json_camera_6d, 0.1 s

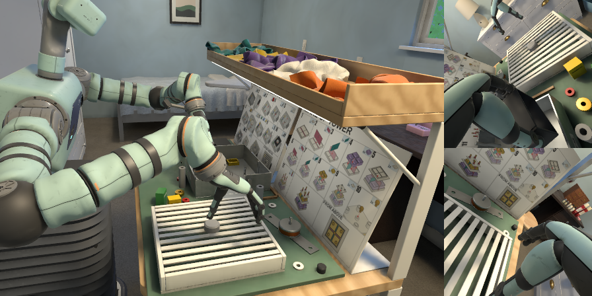R 25 142 660, -4 93 37, 100 4 2, 81, tips 13 -10 103, 18 89 104, 3 90 105. L -70 2 972, -5 93 37, -56 -33 76, 67, tips 12 -1 105, 18 -80 106, 3 -80 105. Base. Camera 521, 4 -93 -37
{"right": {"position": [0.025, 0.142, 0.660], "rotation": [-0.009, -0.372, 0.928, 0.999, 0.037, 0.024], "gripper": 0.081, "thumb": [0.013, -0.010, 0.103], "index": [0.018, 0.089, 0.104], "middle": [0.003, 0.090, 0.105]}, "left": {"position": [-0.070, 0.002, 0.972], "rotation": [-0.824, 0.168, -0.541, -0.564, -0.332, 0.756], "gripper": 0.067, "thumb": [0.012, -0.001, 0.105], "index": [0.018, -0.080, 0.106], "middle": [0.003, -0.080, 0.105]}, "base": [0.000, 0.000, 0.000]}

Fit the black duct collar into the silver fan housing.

{"right": {"position": [0.025, 0.142, 0.659], "rotation": [-0.009, -0.371, 0.929, 0.999, 0.037, 0.025], "gripper": 0.081, "thumb": [0.013, -0.010, 0.103], "index": [0.018, 0.089, 0.104], "middle": [0.003, 0.090, 0.105]}, "left": {"position": [-0.041, 0.008, 0.961], "rotation": [-0.631, 0.264, -0.730, -0.775, -0.264, 0.574], "gripper": 0.052, "thumb": [0.014, -0.029, 0.103], "index": [0.017, -0.061, 0.106], "middle": [0.003, -0.072, 0.105]}, "base": [0.000, 0.000, 0.000]}
